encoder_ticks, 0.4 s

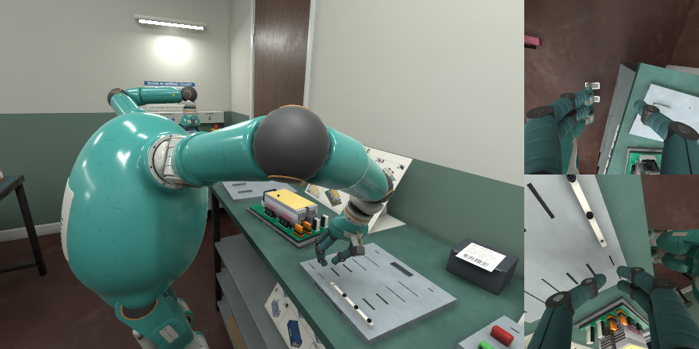R joints 82 113 -90 113 -57 64 36, 323 -423 77, -4 34 -94, -86 47 21, 14, tips 0 -16 145, 12 15 146, -12 15 147. L joints 107 123 -80 132 -66 93 32, 267 405 218, -1 0 -100, 100 0 -1, 62, tips 0 41 146, 12 -38 146, -12 -38 146. Torso joints 466. Base. Camera -145 -787 482, 54 78 -31, 83 -56 2
2979,3331,1020,3331,1401,2772,2458,14,0,-16,145,12,15,146,-12,15,147,3270,3449,1135,3551,1295,3111,2416,62,0,41,146,12,-38,146,-12,-38,146,466,0,0,2048

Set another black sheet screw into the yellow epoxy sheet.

2925,3371,983,3235,1471,2758,2361,15,0,-16,145,12,15,146,-12,15,147,3270,3448,1135,3551,1295,3112,2416,62,0,40,146,12,-39,146,-12,-39,146,466,0,0,2048
